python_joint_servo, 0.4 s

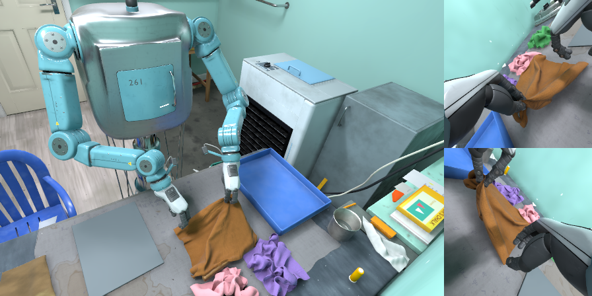R joints 26 13 -47 90 5 -65 36, 474 -52 74, 0 2 -100, 97 24 1, 32, tips 15 23 124, 21 70 125, 4 70 125. L joints 30 25 -45 95 19 -62 28, 503 125 108, 4 -1 -100, -95 31 -4, 0, tips 14 -41 124, 22 -51 126, 4 -53 124. Torso joints 428. Base. Camera 945 -253 814, -62 46 -64, 53 84 9
right.servo_j([0.454, 0.227, -0.828, 1.576, 0.088, -1.139, 0.635])
right.gripper.move(0.032)
right.move_thumb(0.015, 0.023, 0.124)
right.move_index(0.021, 0.070, 0.125)
right.move_middle(0.004, 0.070, 0.125)
left.servo_j([0.524, 0.442, -0.784, 1.659, 0.332, -1.074, 0.490])
left.gripper.move(0.000)
left.move_thumb(0.014, -0.041, 0.124)
left.move_index(0.022, -0.051, 0.126)
left.move_middle(0.004, -0.053, 0.124)
torso.move(0.428)
base.move(0.000, 0.000, 0.000)

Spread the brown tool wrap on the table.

right.servo_j([0.454, 0.229, -0.827, 1.580, 0.090, -1.141, 0.634])
right.move_thumb(0.015, 0.023, 0.125)
right.move_index(0.021, 0.071, 0.125)
right.move_middle(0.004, 0.071, 0.126)
left.servo_j([0.525, 0.440, -0.785, 1.656, 0.332, -1.074, 0.489])
left.move_thumb(0.019, -0.068, 0.112)
left.move_index(0.018, -0.030, 0.116)
left.move_middle(0.005, -0.049, 0.121)
